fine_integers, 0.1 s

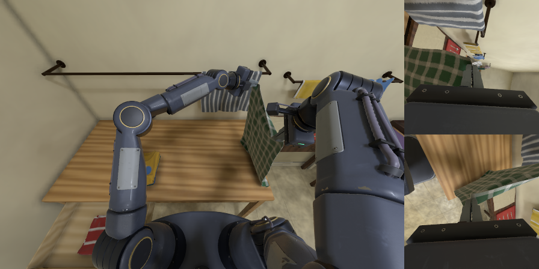R 341 -258 1252, 35 -3 -94, 92 -18 35, 2. L 631 -238 1288, 47 -83 -31, 15 -28 95, 2. Base. Head 0 49. Camera 51 0 1598, 66 0 -75, 0 -100 0
34084,-25846,125182,22094,18286,3731,194,63069,-23765,128840,18454,4750,3539,167,0,0,0,2,8512

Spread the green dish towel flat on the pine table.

34027,-23895,123343,22050,18526,3711,0,63190,-21648,127004,18876,4563,3349,0,-13,4,3,-19,8506
